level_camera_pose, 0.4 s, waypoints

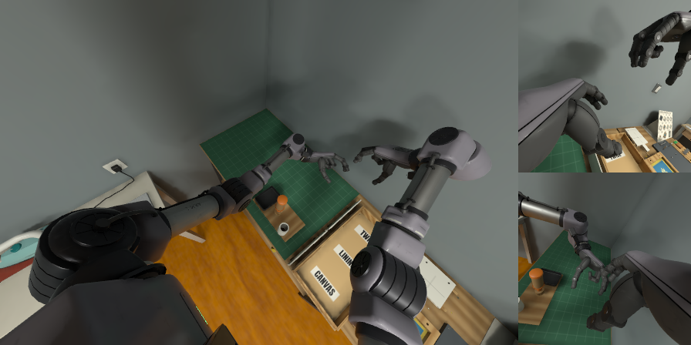R 368 518 283, -15 99 -6, -37 0 93, 77, tips 15 1 124, 25 92 125, 5 93 125, -11 40 66, -27 38 60. L 324 641 330, 54 40 -74, -84 18 -52, 72, tips 15 -3 125, 24 -90 125, 5 -90 125, -11 -40 66, -27 -38 60. Base. Camera 1000, 0 88 47, 100 0 0
R592630321485599494463500593077t500500500i500500500m500500500r500500500l500500500 L581660333554540426416518448072t500500500i500500500m500500500r500500500l500500500 B500500500

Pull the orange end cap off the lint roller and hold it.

R592629321485599494463500593077i500499500m500501500l500500499 L581660332554540426416518448072t500499500r500500501l500500499 B497418606
